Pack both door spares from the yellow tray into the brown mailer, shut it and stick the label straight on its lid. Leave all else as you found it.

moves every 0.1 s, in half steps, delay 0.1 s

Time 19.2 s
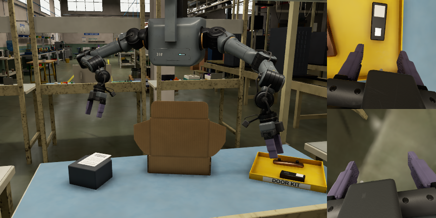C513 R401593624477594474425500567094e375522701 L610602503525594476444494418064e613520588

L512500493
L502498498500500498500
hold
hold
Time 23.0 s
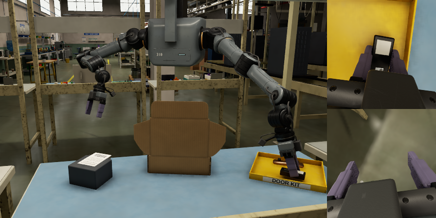C513 R401593624477594474425500567094e375522701 L621614496527594478446495416034e600522582

L450460529502518502500
L426464537502526502500
L407470544504532504500
L397474547504536504500
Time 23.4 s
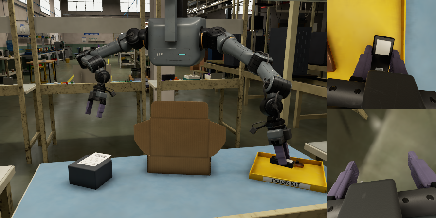C513 R401593624477594474425500567094e375522701 L605605505521595475431496428034e614522590

L393474543504536504500e519492509
L390474541502536502500e506490500
L388472537502538502500e496498496
L384476536500538502500e487504493
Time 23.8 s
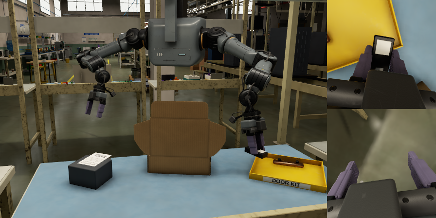C513 R401593624477594474425500567094e375522701 L584600513513595473415497447034e616521591

L384480532498536502500
L385482526498536502500
L383484522498538502500
L383490518498536500500
